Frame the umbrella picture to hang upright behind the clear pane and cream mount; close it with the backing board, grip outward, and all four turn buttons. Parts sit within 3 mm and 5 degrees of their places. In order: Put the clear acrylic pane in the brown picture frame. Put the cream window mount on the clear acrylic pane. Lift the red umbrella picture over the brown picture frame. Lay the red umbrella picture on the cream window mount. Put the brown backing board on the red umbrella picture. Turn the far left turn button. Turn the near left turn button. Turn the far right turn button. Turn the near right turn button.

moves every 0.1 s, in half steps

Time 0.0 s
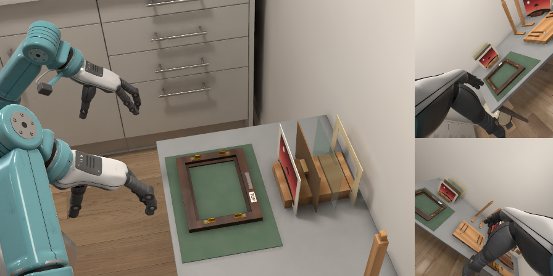C547 R454692392500600500599500511096t515488623i521606624m504606625e445675325 L434737492500600500401500489096t515512623i521394624m504394625e365744497

hold
B501504502
B505514506
B510527511
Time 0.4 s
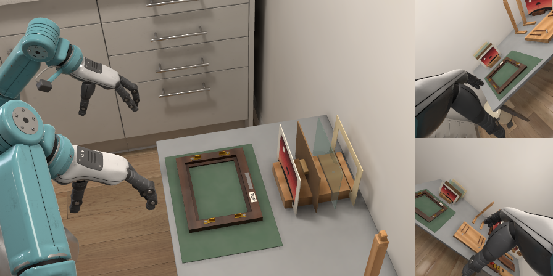C547 R454692396500600500599500512096t515488623i521606624m504606625e445675328 L433737496500600500401500488096t515512623i521394624m504394625e364744500

B514539515
B517548519
B518554521
B519556522
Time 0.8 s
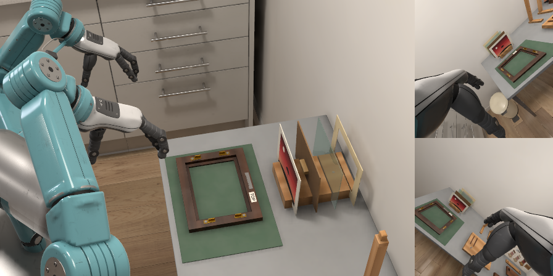C547 R457692424500600500598500518096t515488623i521606624m504606625e452675353 L430737523500600500402500482096t515512623i521394624m504394625e361744520

B518554522
B517548520
B514540516
B510529511
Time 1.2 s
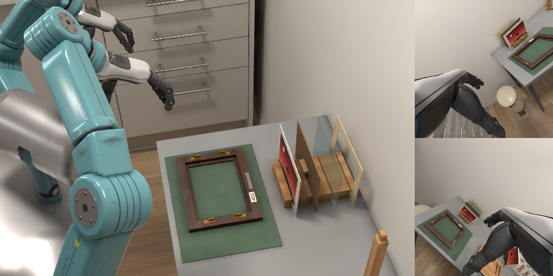C547 R458692451500600500597500524096t515488623i521606624m504606625e457675381 L426737548500600500403500476096t515512623i521394624m504394625e357744542

B505516506
hold
hold
hold
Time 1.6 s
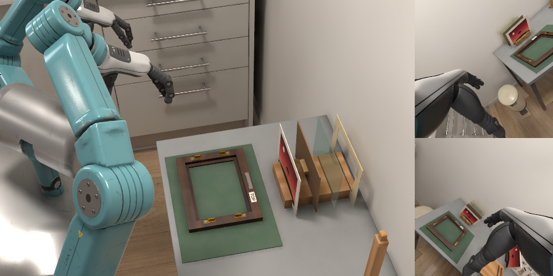C547 R458692453500600500597500524096t515488623i521606624m504606625e458675386 L425737550500600500403500476096t515512623i521394624m504394625e356744546

hold
hold
hold
hold
hold
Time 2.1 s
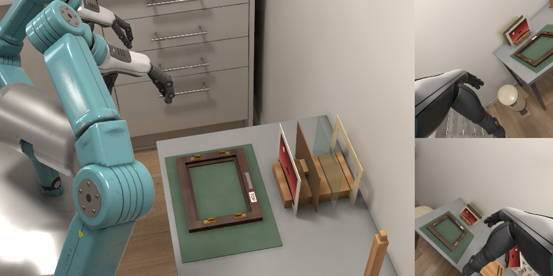C547 R458692453500600500597500524096t515488623i521606624m504606625e458675386 L425737550500600500403500476096t515512623i521394624m504394625e356744545

L502502501498500499500
L502504501
L504506501496500499500e505510503
L506508500494500498500e507510504
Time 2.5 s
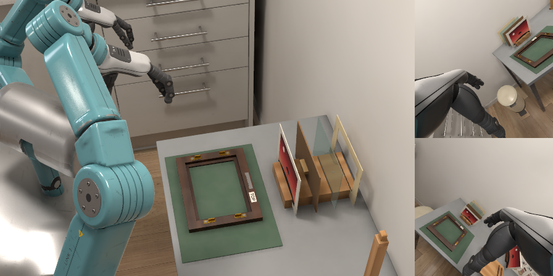C547 R458692453500600500597500524096t515488623i521606624m504606625e458675386 L426738550501600498403500476096t515512623i521394624m504394625e356745546

L508508500492502500500e507508504
L511510499492502500500e511514507
L513512499490502499500e512516507
L513514497490502499500e512516507
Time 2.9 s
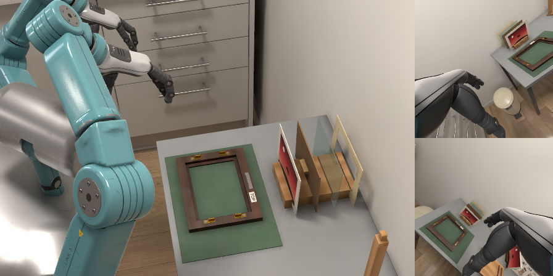C547 R458692453500600500597500524096t515488623i521606624m504606625e458675386 L428740550501600491403499477096t515512623i521394624m504394625e358747547

L515516498488502499500e516518508
L519514497488502499500e518518509
Re497504503 L522516495488502499500e520518510
L524516494485504500500e523516508
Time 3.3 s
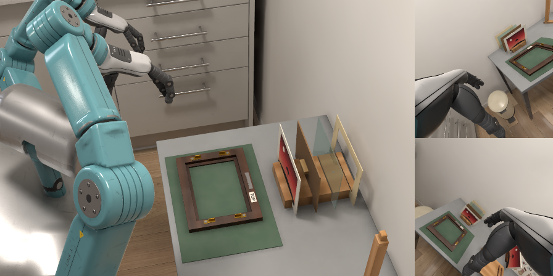C547 R458692453500600500597500524096t515488623i521606624m504606625e458676386 L432744548501598482402497479096t515512623i521394624m504394625e362751549

L525514492485504500500e528516512
Re502498499 L527514491487504501500e528516512
L532516490487506503500e532514511
L532512488487506503500e532508511
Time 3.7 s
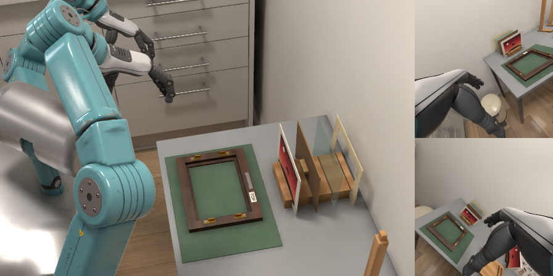C547 R458692453500600500597500524096t515488623i521606624m504606625e458675386 L438747546499596472402494484096t515512623i521394624m504394625e368754551

L530512487487506503500e532510511
L535512486489506503500e532508511
L533510484489506503500e530502510
L531506484490504506500e530498510
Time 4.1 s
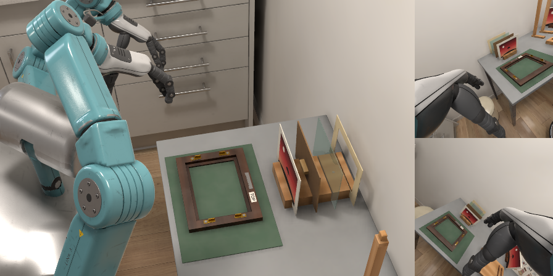C547 R458692453500600500597500524096t515488623i521606624m504606625e458675386 L445749542495593463401490488096t515512623i521394624m504394625e375755553

L531506485492504508500e539502510
L533506486492504506500e533496509
L533508484492502506500e529498508
L533510484495500505500e531502506
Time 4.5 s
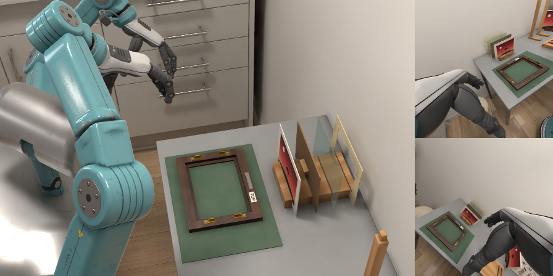C547 R458692453500600500597500524096t515488623i521606624m504606625e458675386 L452750539489590458402484491096t515512623i521394624m504394625e382754555

L535508485497498503500e534504505
L538510481495498503500e536506503
L541512478e536508503
L544512474498498499500e539510502
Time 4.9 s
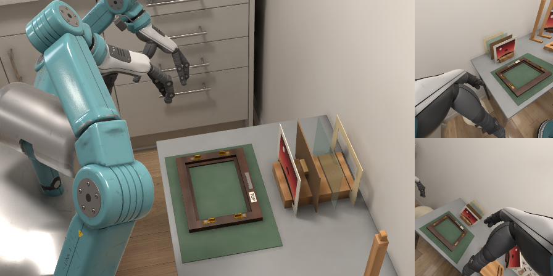C547 R458692453500600500597500524096t515488623i521606624m504606625e458675386 L460752535487589456402482491096t515512623i521394624m504394625e389755556

L547508473e539506502
L546504469e543502501
L546502467e543500501
L547500465502500499500e546494500
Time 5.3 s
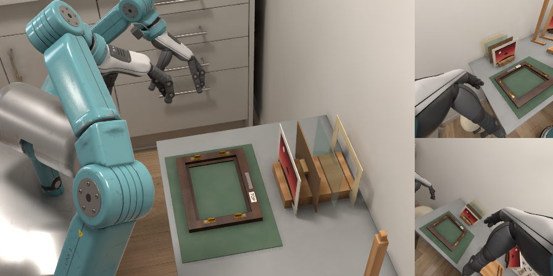C547 R458692453500600500597500524096t515488623i521606624m504606625e458675386 L470753528488589457402482490096t515512623i521394624m504394625e398755557

L545498464505500497500e544488499
L543496464507500498500e539484500
L541494463509500498500e537478500
L538492465511500497500e535474499
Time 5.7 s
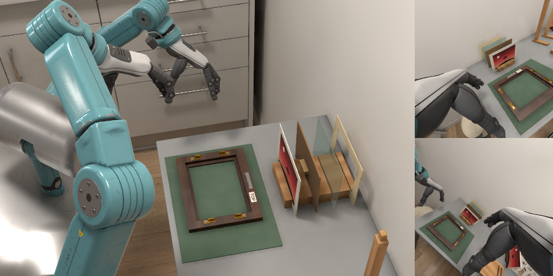C547 R458692453500600500597500524096t515488623i521606624m504606625e458675386 L479752521489592462402483489096t515512623i521394624m504394625e408752557

L533492468511500497500e532472498
L531492469511500497500e530470498
L528490472513498497500e530466496
L526490474514498495500e524464496
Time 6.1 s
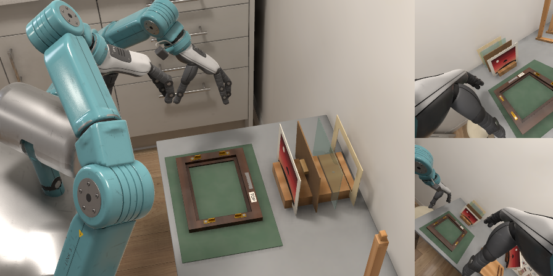C547 R458692453500600500597500524096t515488623i521606624m504606625e458676386 L485751514490595471402486487096t515512623i521394624m504394625e415746556

L525490478514498495500e520462495
L521490483514498495500e518464494
L519490484514498495500e514464495
L518490488514496495500e512466495
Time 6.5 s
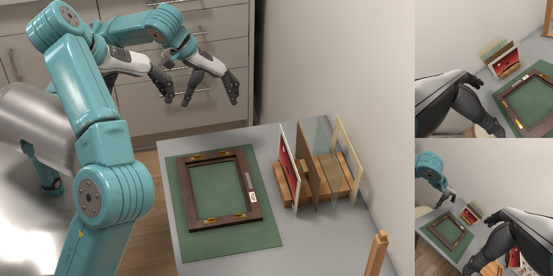C547 R458692453500600500597500524096t515488623i521606624m504606625e458676386 L490749511494598481402491484096t515512623i521394624m504394625e419738555

L515490491514496495500e508462494
L512490493513496497500e508464494
L509492496513496497500e506466493
L509492498511494497500e503472495
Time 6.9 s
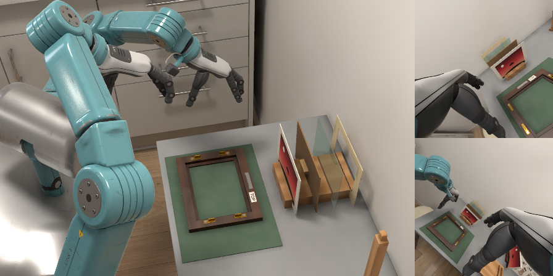C547 R458692453500600500597500524096t515488623i521606624m504606625e458676386 L493747510496599491402494480096t515512623i521394624m504394625e421730553

L508492500509496496500e501478496
L508492502509496496500e501480496
L506494502509496496500e499476496
L504494501507496498500
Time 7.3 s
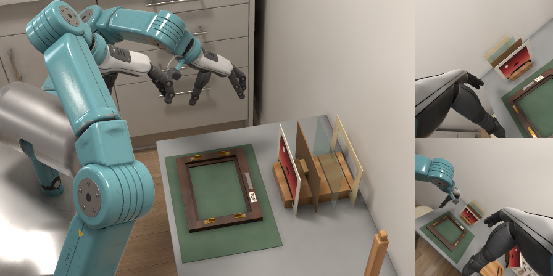C547 R458692453500600500597500524096t515488623i521606624m504606625e458675386 L494745511499600497403498477096t515512623i521394624m504394625e421725552

L503494503505498497500
Re500502500 L503496503504498499500e499488498
Le499488498
L500498500502498499500
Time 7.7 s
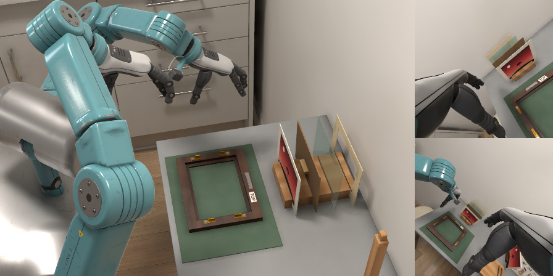C547 R458692453500600500597500524096t515488623i521606624m504606625e458675386 L495744511500600500403500476096t515512623i521394624m504394625e421723552

hold
L500502500500500500500
hold
hold
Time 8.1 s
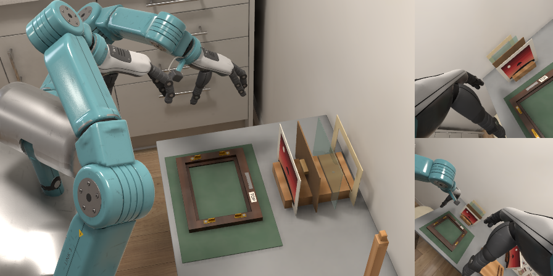C547 R458692453500600500597500524096t515488623i521606624m504606625e458675386 L495745511500600500403500476096t515512623i521394624m504394625e421723552

R516516486500498500500e512500470 L509500496t500498501i500502501m500503500
R535536470500494500500e533504445 L521502491501500498500t500492501i500508501m500508500
R554552454500492500500e555516432 L535504485501502498500t500489501i500511501m500512500
R560560448500490500500 L540506484501502496500t500488500i500513500m500512500
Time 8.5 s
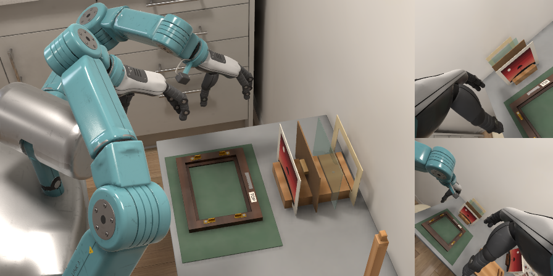C547 R466700446500600500596500529096t515488623i521606624m504606625e464677377 L500745509501600500403501476084t515503624i521404626m504403625e424723551

R562564444500490500500 L544506481t500488500i500511500m500512500
R564564445500490500500 L549506480501502496500t500488500i500511500m500512500
R564564445499490502500 L551506478501502496500t500486500i500512500m500512500
R562564444499490502500 L551506478502502494500t500487500i500511500m500512500
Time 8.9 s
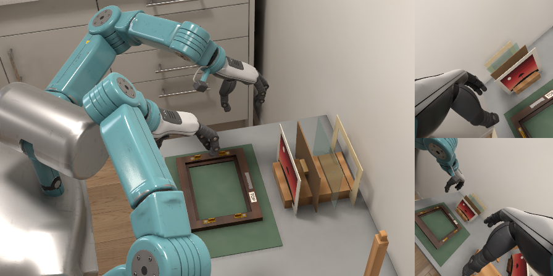C547 R479714434500600500593500536096t515488623i521606624m504606625e478686361 L511746505503600501403503477054t515488624i521419625m504418625e432722547

R562564444500490500500 L551506478t500489500i500512500m500512500e535496478
R560562446498492499500 L551508478499502496500t500491500i500512500m500512500e533496478
R551552456498492499500 L551506478502502494500t500491500i500513500m500512500e533496476
R538540467500494500500 L549506478t500491500i500511500m500511500e533500476
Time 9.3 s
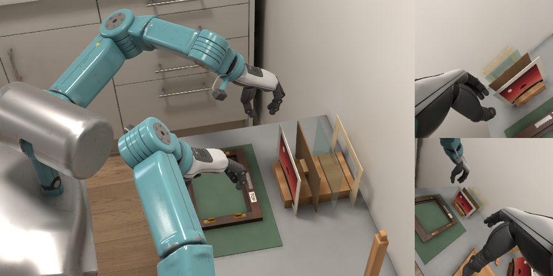C547 R491726424500600500591500542096t515488623i521606624m504606625e486698346 L522748500507600502403507479027t515476624i521434626m504433626e440721541

R522522481 L549506478501500496500t500490500i500506500m500505500e531500475
L551508480499502496500t500498499i500504499m500502499
L549506480500502494500t501485495i499512496m500506497
L549508480t500498500i500501500m500502500
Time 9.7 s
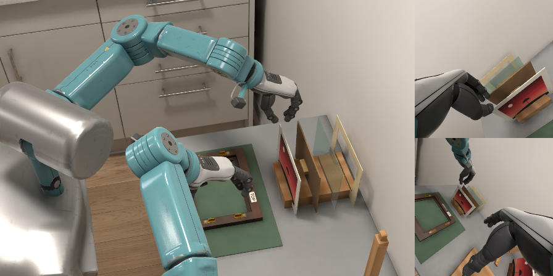C547 R493728422500600500591500542096t515488623i521606624m504606625e487701343 L532749496509600501403509480008t516465622i520444624m504440624e447722535

L551508478502502494500t501491498i500505499m500503500
L551506478t502482493i500511495m500506498
R500500500 L551506478502502494500t500503501i500498501m500500501
L551508478i500492502m500497501
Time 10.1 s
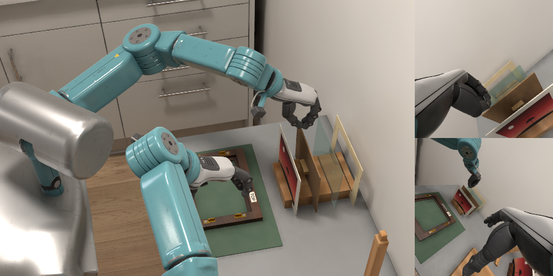C547 R493728422500600500591500542096t515488623i521606624m504606625e487701343 L544751491512599502403512481001t516460622i521445624m504442624e455723528

L551510478501502496500t499510504
L549510478502502494500i500496501
L544508481
L540506484499500496500
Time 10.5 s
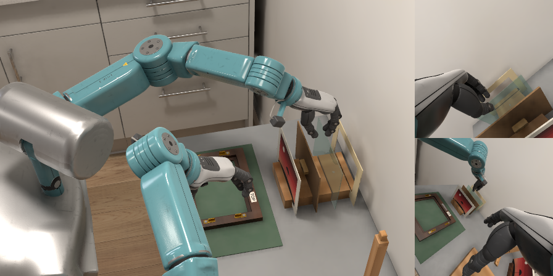C547 R493728422500600500591500542096t515488623i521606624m504606625e487701343 L554753487514599503403515482014t515468625i521439625m504439625e461724519

L528504489
L517504492501500498500
L509502496
L507502496501502498500
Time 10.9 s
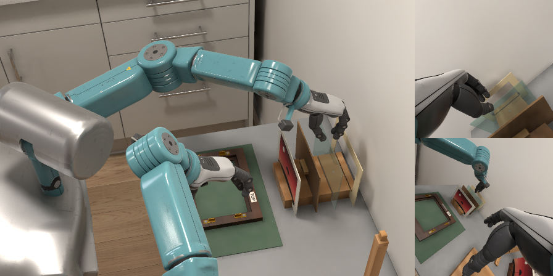C547 R493728422500600500591500542096t515488623i521606624m504606625e487701343 L557753485515599503403516482014t515468625i521439625m504439625e464725515

hold
hold
hold
L502514499e500498500
L505528497499500502500
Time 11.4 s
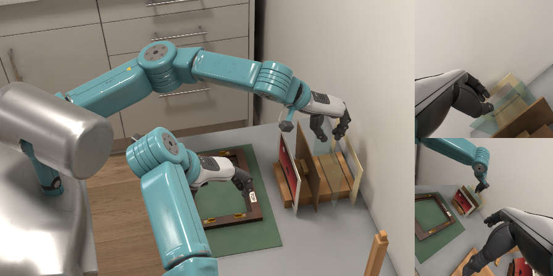C547 R493728422500600500591500542096t515488623i521606624m504606625e487701343 L558754485516599502403516483014t515468625i521439625m504439625e464725515

L502532499
L502528501t500496500i500503500m500502500
L500524500t500493500i500505500m500504500
L500522500i500505500m500504500
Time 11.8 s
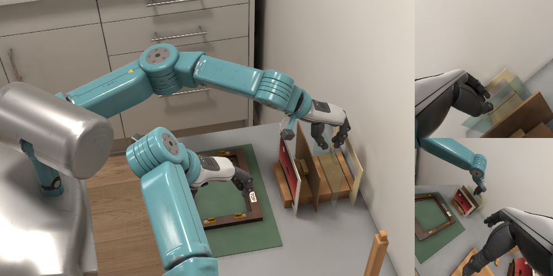C547 R493728422500600500591500542096t515488623i521606624m504606625e487701343 L558760485515599502403515483009t515465625i521441626m504440625e464728515

L500514500t500494500i500506500m500505500
Lt500494500i500506500m500505500
Lm500505500
Lt500499499i500501499m500505500
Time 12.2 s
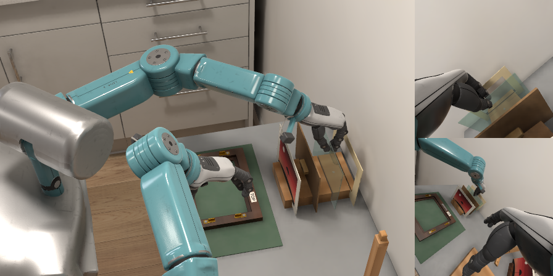C547 R493728422500600500591500542096t515488623i521606624m504606625e487701343 L558762485515599502403515483000t515460626i521446626m504445626e464729516

Lt501492497i500506498m500501499
Lt502484494i499510496m500503498
L500496500t502479492i499513495m500504497
L500478500t502480492
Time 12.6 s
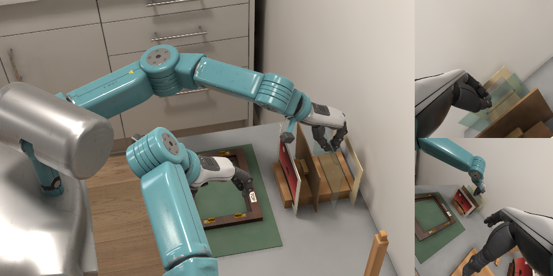C547 R493728422500600500591500542096t515488623i521606624m504606625e487701343 L558762485515599502403515483000t515459625i521447626m504446625e464728516

L500454500i499514494m501506497
L490434497502500494500
L480422497503500490500
L470412496504500486500e476458520
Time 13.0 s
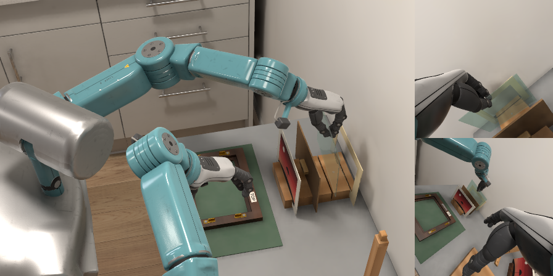C547 R493728422500600500591500542096t515488623i521606624m504606625e487701343 L556747484520598503404520483000t515458625i523448626m505446625e463723516

L466408495503500482500e473456524
L460406494502500484500e472456521
L452414493501500490500e470460521
L433436495499500502500
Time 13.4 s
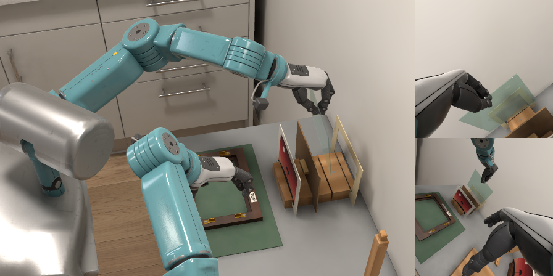C547 R493728422500600500591500542096t515488623i521606624m504606625e487701343 L547728483529595505406530483000t515458625i523448626m505446625e457714521

L416464496498500516500
L409490499497500528500
L409508499495500536500
L416526498492500537500e483496518
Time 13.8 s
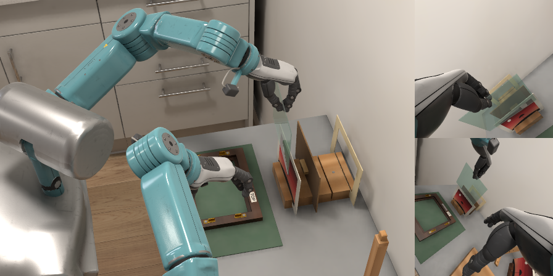C547 R493728422500600500591500542096t515488623i521606624m504606625e487701343 L527727482510599502402510483000t515459625i523448626m505446625e451710526

L426542499492500537500e488500515
L436558499494500538500
L445568498494500540500
L451574499494500540500
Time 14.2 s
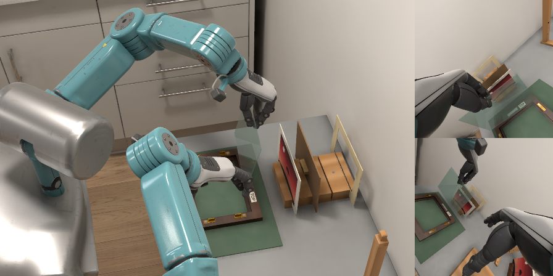C547 R493728422500600500591500542096t515488623i521606624m504606625e487701343 L513740482484599497403483483000t515459625i523448626m505446625e449712529

L451576499494500538500
L451576499493500535500
L452570500493500533500
L463556498495500528500
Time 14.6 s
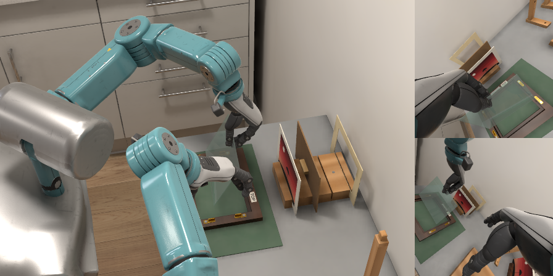C547 R493728422500600500591500542096t515488623i521606624m504606625e487701343 L501755482460591493410459484000t515459625i523448626m505446625e450720532

L473540499497500520500e501512504
L484524500499500512500t503481492m500507496
L492512500498500506500
L498504499499500504500
